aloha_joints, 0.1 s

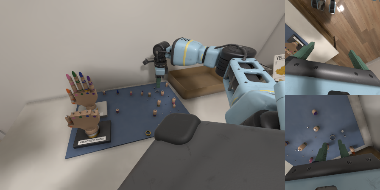R joints 126 80 -103 81 -88 85 -33, 464 -600 76, 0 0 -100, 56 -83 0, 34. L joints 142 40 -61 119 130 -115 94, 322 174 366, 0 0 -100, 0 100 0, 110. Torso joints 376. Base. Head -52 40. Camera 177 -67 488, 47 -61 -64, -79 -61 0
[2.478, 0.693, -1.073, 2.082, 2.266, -2.011, 1.633, 1.00, 2.206, 1.391, -1.792, 1.409, -1.530, 1.476, -0.581, 0.31, 0.376, 0.000, 0.000, 0.000, -0.916, 0.700]

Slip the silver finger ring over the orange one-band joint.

[2.478, 0.692, -1.073, 2.082, 2.266, -2.011, 1.633, 1.00, 2.193, 1.390, -1.795, 1.408, -1.531, 1.460, -0.576, 0.31, 0.376, 0.000, 0.000, 0.000, -0.916, 0.700]
